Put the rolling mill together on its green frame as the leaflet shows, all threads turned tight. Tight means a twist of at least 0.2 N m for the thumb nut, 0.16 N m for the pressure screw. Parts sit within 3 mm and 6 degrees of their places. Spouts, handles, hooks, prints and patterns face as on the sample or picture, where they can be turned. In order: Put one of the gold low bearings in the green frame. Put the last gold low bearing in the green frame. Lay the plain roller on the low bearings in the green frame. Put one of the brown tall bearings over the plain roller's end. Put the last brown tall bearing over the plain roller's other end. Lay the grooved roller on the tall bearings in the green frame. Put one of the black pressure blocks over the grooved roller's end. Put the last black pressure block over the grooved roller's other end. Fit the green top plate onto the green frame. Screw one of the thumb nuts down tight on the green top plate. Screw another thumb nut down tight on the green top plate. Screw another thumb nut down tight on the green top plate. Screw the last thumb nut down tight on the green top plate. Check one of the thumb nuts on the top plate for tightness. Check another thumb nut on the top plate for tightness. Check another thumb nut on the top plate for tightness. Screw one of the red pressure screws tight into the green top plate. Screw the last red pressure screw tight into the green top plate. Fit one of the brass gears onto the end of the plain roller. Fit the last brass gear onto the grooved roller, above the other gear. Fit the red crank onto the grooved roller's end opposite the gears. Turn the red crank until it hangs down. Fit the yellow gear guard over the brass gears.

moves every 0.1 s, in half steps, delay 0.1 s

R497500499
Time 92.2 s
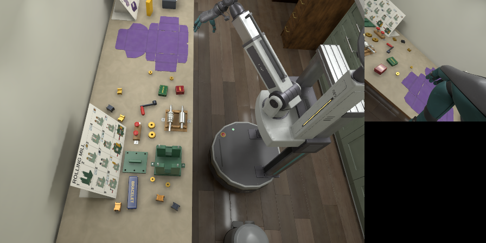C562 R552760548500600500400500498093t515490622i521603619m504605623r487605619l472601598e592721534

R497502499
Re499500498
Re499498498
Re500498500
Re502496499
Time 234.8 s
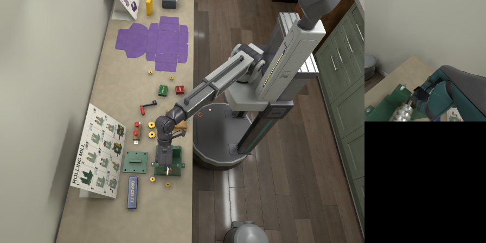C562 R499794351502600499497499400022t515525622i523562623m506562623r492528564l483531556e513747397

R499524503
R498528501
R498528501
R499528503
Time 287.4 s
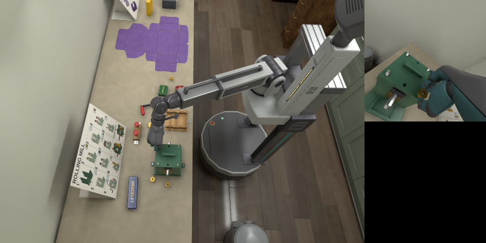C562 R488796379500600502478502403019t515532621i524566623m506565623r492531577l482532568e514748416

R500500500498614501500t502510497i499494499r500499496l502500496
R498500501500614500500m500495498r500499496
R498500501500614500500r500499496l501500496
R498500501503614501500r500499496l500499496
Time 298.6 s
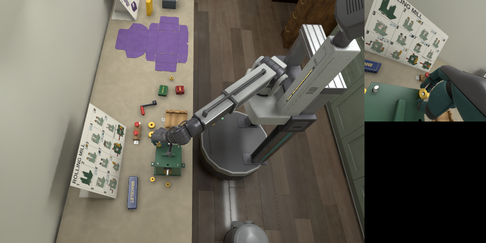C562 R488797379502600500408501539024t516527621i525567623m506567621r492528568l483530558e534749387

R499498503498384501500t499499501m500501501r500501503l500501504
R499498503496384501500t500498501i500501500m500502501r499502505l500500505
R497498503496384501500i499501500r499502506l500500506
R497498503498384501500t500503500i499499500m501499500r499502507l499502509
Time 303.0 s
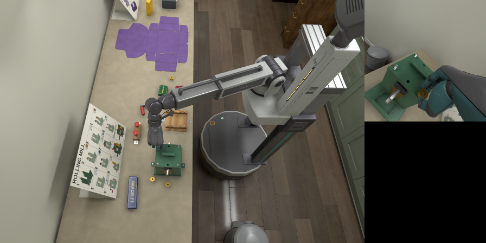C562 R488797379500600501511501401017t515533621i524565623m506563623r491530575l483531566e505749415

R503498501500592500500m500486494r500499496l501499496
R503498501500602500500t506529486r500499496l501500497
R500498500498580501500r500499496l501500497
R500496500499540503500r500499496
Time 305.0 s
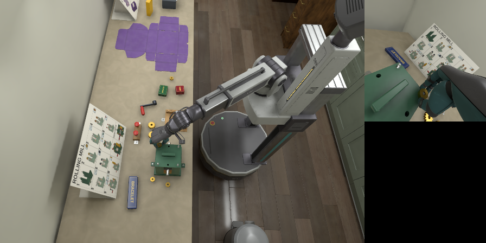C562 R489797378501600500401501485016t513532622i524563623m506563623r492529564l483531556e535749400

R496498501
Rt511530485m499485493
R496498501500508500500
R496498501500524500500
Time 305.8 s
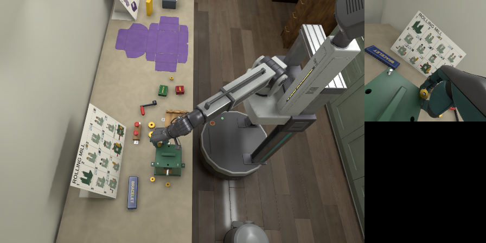C562 R488797378501600500401501511015t509532621i524562623m506564623r492529564l483531556e536749394

hold
hold
Rt517531484i497484495m500488495
R497500499500510500500
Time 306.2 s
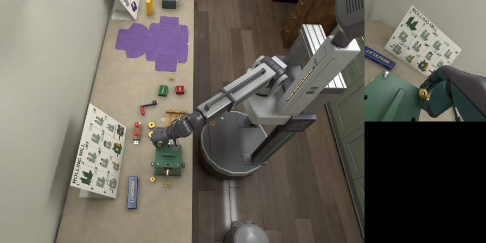C562 R488797378501600500402501518014t510532621i524562623m505561622r492529564l483531556e536749393

R496500499500526500500
R496500499499536498500
R496500499499540498500t518531484i496483494
R494500502502532499500
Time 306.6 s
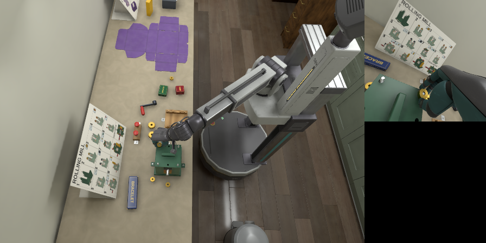C562 R489797378501600499406501535015t516532622i525562623m505562622r492529564l483531556e535749389

Rt509530485i496484495m500486494
R497500503500506500500
Rt499524488m500485493
Rt491513493i498489496m500488494
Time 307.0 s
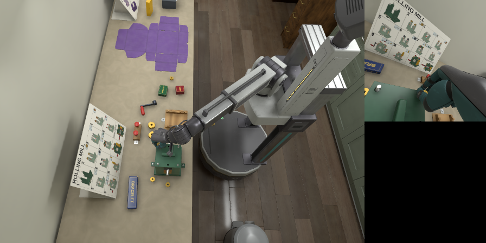C562 R487797378500600500410500545000t529550614i523558622m505560622r492529564l483531556e534749385

Rt492506497i499491497m500491495r499500500l500500502
R504496505t490494503i500500499m501499499r500500504
Rt488480507i500509501m501507501r499501510l500500509
Rt487475507i501512501m502510501r500501508l499501512
R506494504t485471507i500510501m501510501
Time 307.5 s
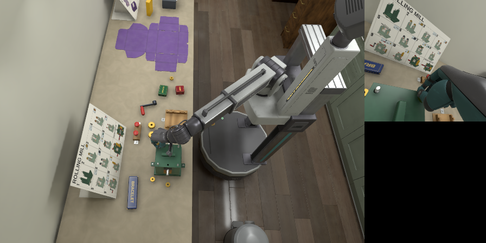C562 R487797378500600499411500545000t528549615i523560622m505562622r492529569l483531560e533748385

R506492504501500497500t483470507m501505501r500501503l500501506
R504486513501498497500t485472505r500501503
R503470522500496500500t492490501r499501503
R504464543500490500500t501501500i500503500m500502500
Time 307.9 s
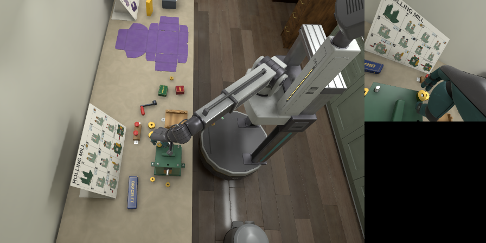C562 R488794379501600500410501545038t513518622i523570623m506571623r492531576l482532569e534746386

R504472570500486500500t503506500i500504500m500503500l500501501
R507488592500482500500t504505500
R508502602500480500500
R510510606500478500500
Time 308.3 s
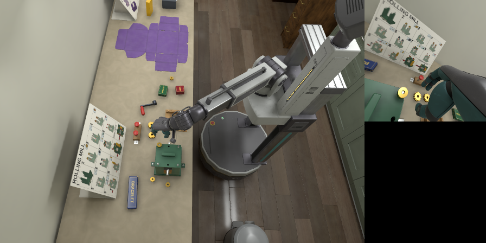C562 R490789392501600500407501536039t514520622i523574623m506574623r491531578l481532570e537742400

R510516606500478500500
R508518607500480500500
R505518606500480500500
R496520604500480500500
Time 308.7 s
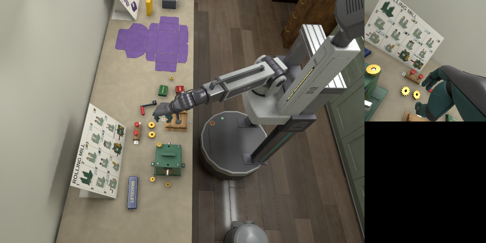C562 R492792414501600500402501520039t515520622i523574623m507574623r491531578l481532570e542745423

R486522604502478499500
R475522603502478499500
R470522602500480500500
R470524602500480500500
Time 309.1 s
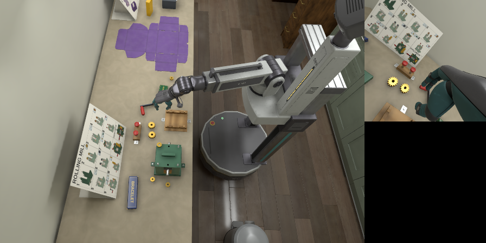C562 R490796436501600500400501504039t515521622i523574623m506574623r491531578l481532570e541749445

R476524605501480502500
R484522606501480502500
R493522606500482500500
R499522606502482499500
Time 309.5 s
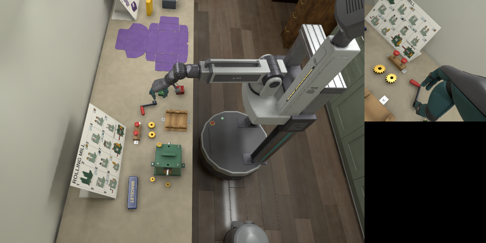C562 R486801457501600500401501489039t515521622i523574623m506574623r491531578l481532570e537753466

R505524606502482499500
R513526603500482500500
R519526603501482502500
R527528601503480501500
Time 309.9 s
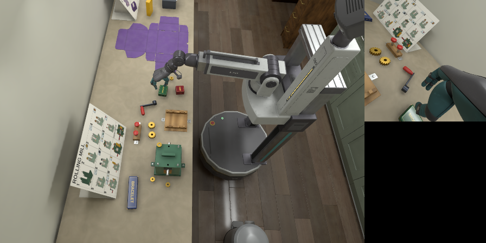C562 R487806479501600500403501476039t515521622i523574623m506574623r491531578l481532570e538757486

R532530599502480499500
R537534593502480499500
R544538589502480499500
R545544580502482499500
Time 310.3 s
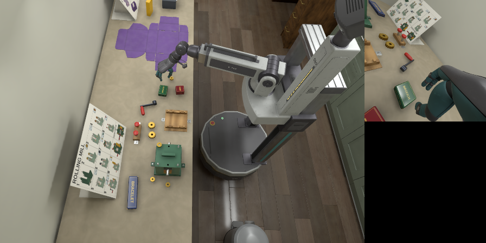C562 R495813500500600500407500462039t515521622i523574623m506574623r491531578l481532570e542762506

R540552571501482497500
R530550553501484497500
R516540535500488500500
R506526517500492500500
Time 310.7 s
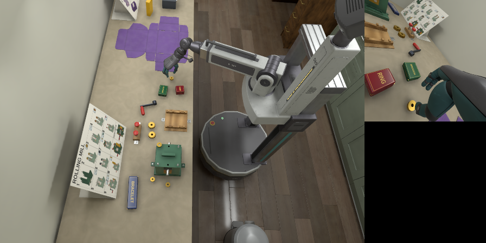C562 R504823515500600501413501450039t515521622i523574623m506574623r491531578l481532570e547770520

R500512506
R498504501501500497500
hold
hold
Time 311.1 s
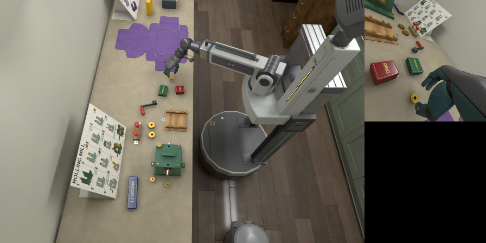C562 R505826517501600500415501447039t515521622i523574623m506574623r491531578l481532570e547773522

hold
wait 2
R499500498
R499502496
hold
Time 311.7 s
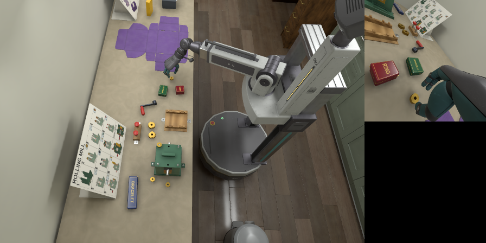C562 R505826517501600501415501447039t515521622i523574623m506574623r491531578l481532570e547773522

hold
R498500501
hold
R498506501
R500514500
R501526502501500502500
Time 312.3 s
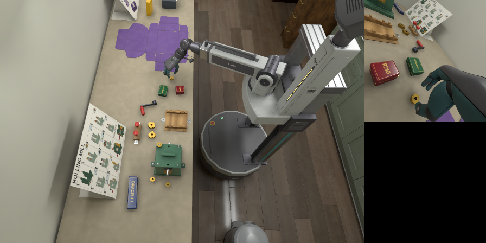C562 R505827517501600501415501447039t515521622i523574623m506574623r491531578l481532570e547773522

R501534502t500503500m500498500
R500536500t500505500i500496500m500496500
R498532501
R498522501
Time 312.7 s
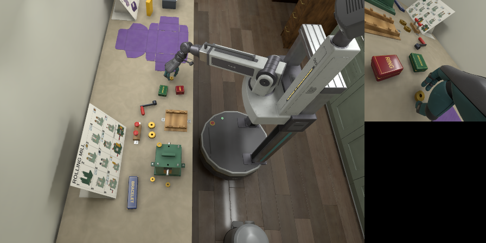C562 R505834517500600501415501447033t515524622i523572623m506571623r491531578l481532570e548779522

R498512501t500504499i500501500m500498499l501500500
Rt500500499i500499500m500499500
R498502501
Rt500501500i501500500m500499500
Rt500504500i500497500m500496500
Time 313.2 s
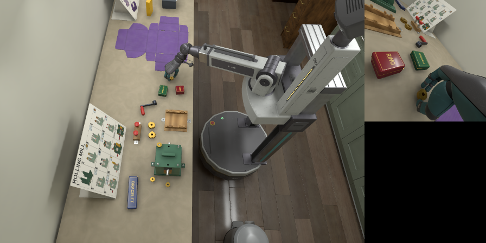C562 R505837517500600501415501447029t515526621i523570623m506569623r491531578l482532570e547781522

Rm500495500
Rt500504500i500496500m500495500
Rt500503500i500496500m500495500
Rt500499500i500496500m500500499
